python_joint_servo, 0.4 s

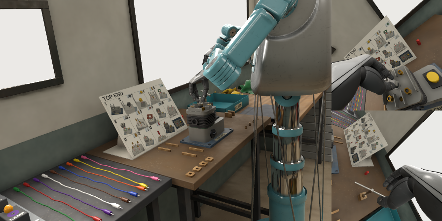R joints 15 62 -22 131 48 -69 28, 389 -270 274, 0 0 -100, 94 34 0, 29, tips 15 25 124, 21 69 125, 4 69 126. L joints 38 37 -72 129 10 -91 74, 358 111 196, 0 0 -100, -100 4 0, 5, tips 16 -34 125, 24 -54 126, 6 -53 125. Torso joints 509. Base. Camera -13 1304 498, 40 -88 -26, -92 -39 -10
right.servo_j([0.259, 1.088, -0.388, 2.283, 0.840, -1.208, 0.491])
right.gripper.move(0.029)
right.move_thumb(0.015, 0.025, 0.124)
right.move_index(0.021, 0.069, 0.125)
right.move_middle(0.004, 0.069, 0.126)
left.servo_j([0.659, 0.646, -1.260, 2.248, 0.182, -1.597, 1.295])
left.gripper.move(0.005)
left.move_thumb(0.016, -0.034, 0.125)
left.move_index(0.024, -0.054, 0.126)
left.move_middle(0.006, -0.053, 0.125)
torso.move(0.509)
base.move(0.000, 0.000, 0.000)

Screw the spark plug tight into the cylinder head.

right.servo_j([0.258, 1.090, -0.387, 2.284, 0.842, -1.207, 0.492])
right.move_thumb(0.015, 0.024, 0.124)
left.servo_j([0.884, 0.884, -1.390, 2.163, 0.709, -0.914, 0.492])
left.gripper.move(0.000)
left.move_thumb(0.016, -0.052, 0.119)
left.move_index(0.022, -0.045, 0.122)
left.move_middle(0.006, -0.048, 0.122)
